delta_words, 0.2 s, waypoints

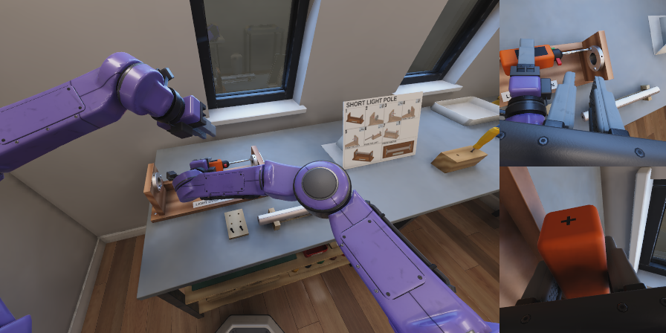R -156 490 490, 2 50 87, -14 -86 50, 46. L -115 278 411, 36 78 51, 93 -34 -13, 20. Base. Head 0 45. Camera 606, 0 71 71, 100 0 0

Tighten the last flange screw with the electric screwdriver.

R right 2 away 1 tipnear 3 cw 1 tipright 1 close 10 L right 2 tipaway 0
